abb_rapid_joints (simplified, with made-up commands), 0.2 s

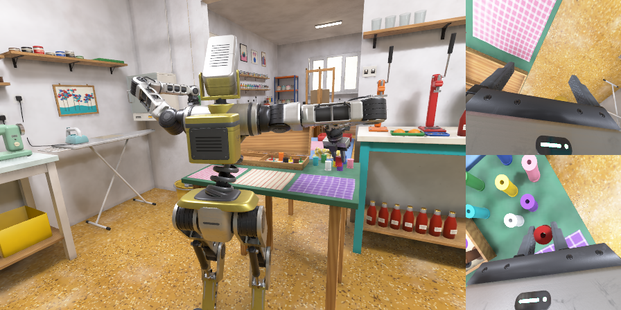R joints 62 99 -75 119 -115 63 62, 372 -487 79, 36 -23 -90, -55 -84 0, 30. L joints -34 130 42 104 121 -83 38, 413 280 243, 0 0 -100, 0 100 0, 110. Torso joints 365. Base. Camera -854 -284 399, 94 26 -23, 26 -97 -5
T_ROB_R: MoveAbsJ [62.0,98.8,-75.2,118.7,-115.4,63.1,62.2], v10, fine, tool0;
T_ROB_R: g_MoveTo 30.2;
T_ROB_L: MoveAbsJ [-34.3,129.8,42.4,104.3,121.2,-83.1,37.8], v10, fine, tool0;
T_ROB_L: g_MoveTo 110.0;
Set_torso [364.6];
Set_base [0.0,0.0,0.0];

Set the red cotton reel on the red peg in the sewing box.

T_ROB_R: MoveAbsJ [64.1,95.9,-70.7,119.8,-113.2,69.9,62.0], v200, fine, tool0;
T_ROB_R: g_MoveTo 25.6;
Set_base [-0.1,0.0,0.0];
